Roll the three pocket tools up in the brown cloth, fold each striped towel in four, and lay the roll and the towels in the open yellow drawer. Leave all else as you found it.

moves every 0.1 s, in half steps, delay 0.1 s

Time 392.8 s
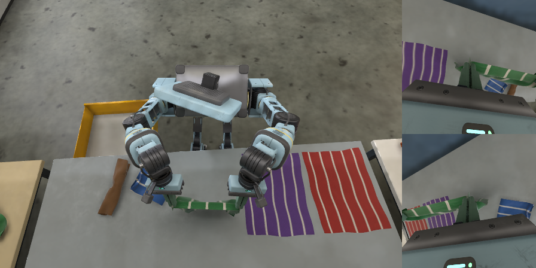C563 R473699283514589456401517504002e429698357 L526699281483589457401484504002e575694355

hold
hold
hold
hold
hold
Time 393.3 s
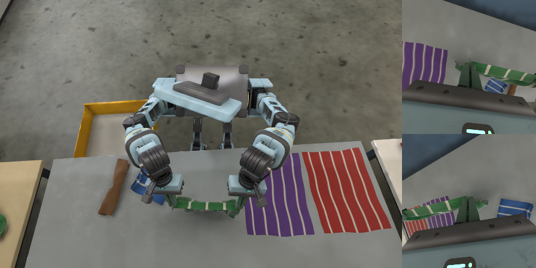C563 R473699283514589456401517504002e429698357 L526699281483589457401484504002e575694355

hold
hold
hold
hold
hold
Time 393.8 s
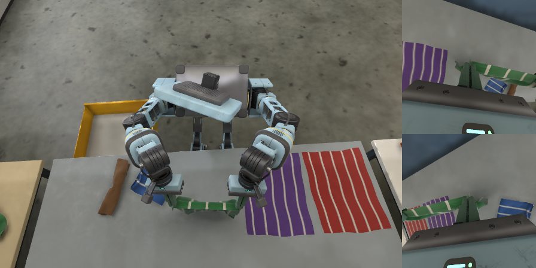C563 R473699283514589456401517504002e429698357 L526699281483589457401484504002e575694355

hold
hold
hold
hold
hold
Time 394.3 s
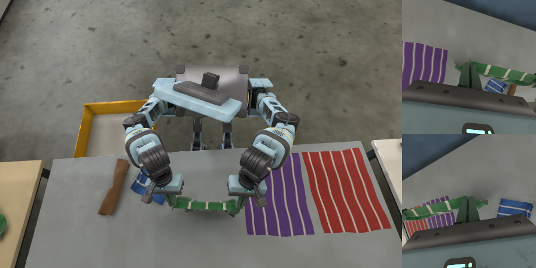C563 R473699283514589456401517504002e429698357 L526699281483589457401484504002e575694355

hold
hold
hold
hold
hold
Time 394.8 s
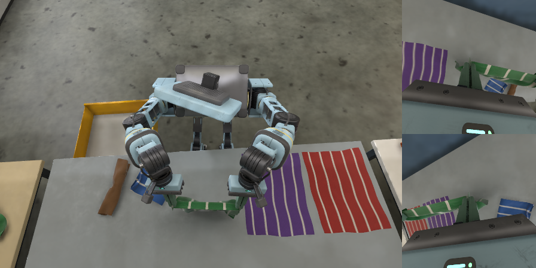C563 R473699283514589456401517504002e429698357 L526699281483589457401484504002e575694355

hold
hold
hold
R499504494498500501500 L502504492498498501500e501496502
R498506485496500500500 L504504483496498500500
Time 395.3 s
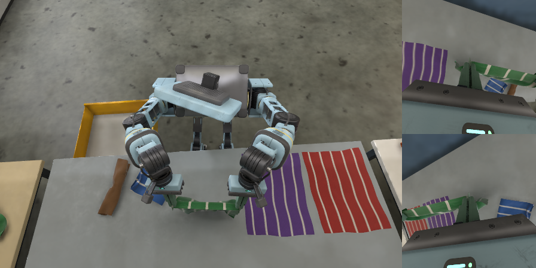C563 R473700283513588455401517503002e429698357 L526700281483589457401483504002e575694355

R497506476496502500500 L504506476
R495506473496502500500 L504508472496498500500
R495508470496502500500 L502508470494498499500
R494508471496502500500 L502508470494498499500
R495508473494502501500 L504508472496498500500
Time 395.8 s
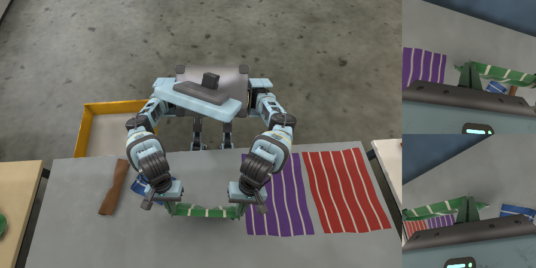C563 R473701276514587452402517503002e432699356 L526701274483587453402483504002e572695354

R493508474494502501500 L505508473496498500500
R493510478496504500500 L505508478493498500500
R495510484496504500500 L505510482
R495512492 L506512491497498499500
R494514499 L505514497
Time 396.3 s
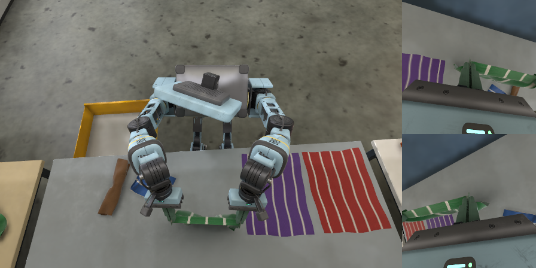C563 R473703271513584448402517503002e433700355 L526703269483584449402483504002e571697352

R495516503 L506516501
R495518508503500501500 L506518506502498499500
R496520509 L506520510
R496522512 L505522511503500501500
R495524515503502501500 L506524513504500500500
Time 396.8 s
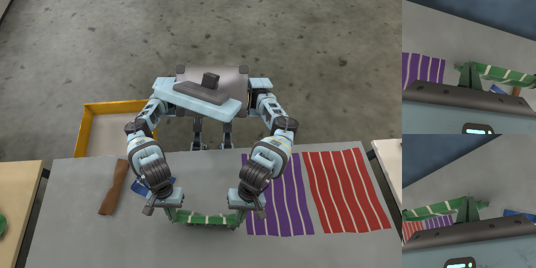C563 R473707273513585448402517503002e427703354 L526707271483585450402482504002e577699352

R496526517 L505526516
R497526518506500501500e473508503 L504526518503498498500e528502504
R497528521507500500500 L506528520506500499500
R498528530510500501500 L506528529509500499500
R499532536510500501500 L505532535511500498500
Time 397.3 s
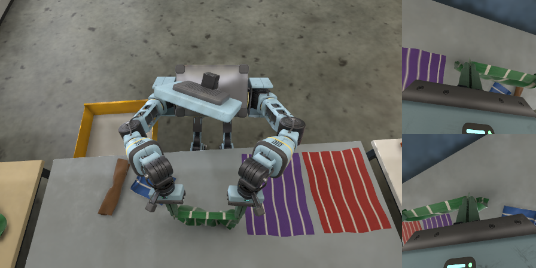C563 R473714278514587452402517503002e421706354 L526714277483587454402483504002e584700352

R498532542510500501500 L505532542511500498500
R498532546512500500500 L504534547511500498500
R500534549513498501500 L505534549511500498500
R501534551511498503500 L505534549512502500500e533506508
R500534549510500501500 L505534549512502500500
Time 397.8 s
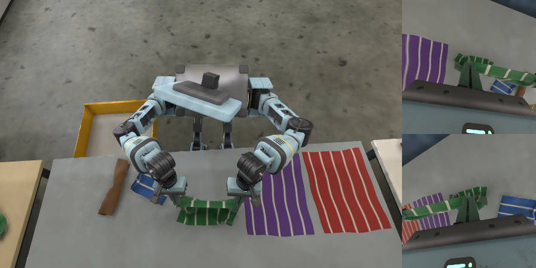C563 R474722290513591460401516503002e413711355 L527722288484591461401484504002e592703353

R499532548512500500500e472510508 L504532547511500498500
R498532546512498500500 L503532546511500498500
R501532547512498500500 L503532546513502499500
R503532546513498501500 L504532545513502499500
R502532544513498501500 L503532546512502500500
